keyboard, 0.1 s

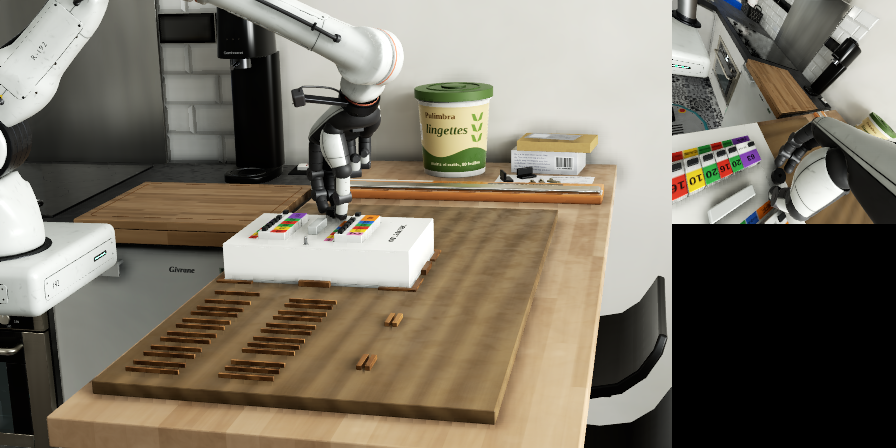R -18 441 1830, 1 100 0, -33 0 94, 33, tips 21 39 177, 34 93 178, 9 94 178, -14 57 94, -30 55 84. Base. Camera 544, -1 25 97, 100 4 0

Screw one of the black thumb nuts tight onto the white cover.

> d1 q3 x7 thumb 0 2 0 index 0 -2 0 middle 0 -2 0
